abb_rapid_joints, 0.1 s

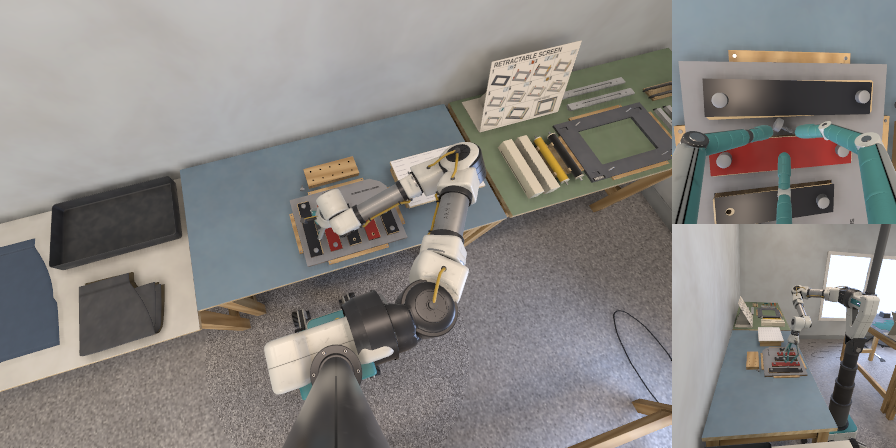R joints 87 44 -123 132 51 -62 131, 431 -92 65, 16 10 -98, 85 -52 9, 30, tips 0 -21 200, 19 11 199, -18 11 200. Torso joints 500. Base. Camera 30 -25 1139, 34 -11 -93, -30 -95 0
MoveAbsJ [87.0,43.9,-123.5,132.4,51.1,-61.7,131.3], vmax, fine, tool0;
g_MoveTo 30.3;
Set_thumb [0.0,-21.5,199.7];
Set_index [18.8,10.8,199.5];
Set_middle [-18.4,11.1,199.6];
Set_torso [500.0];
Set_base [0.0,0.0,0.0];

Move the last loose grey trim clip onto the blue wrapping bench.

MoveAbsJ [87.0,43.9,-123.5,132.4,51.1,-61.6,131.4], vmax, fine, tool0;
g_MoveTo 25.0;
Set_thumb [0.0,-24.5,199.7];
Set_index [11.9,6.8,200.5];
Set_middle [-10.4,6.1,200.6];
Set_base [0.1,0.1,0.0];
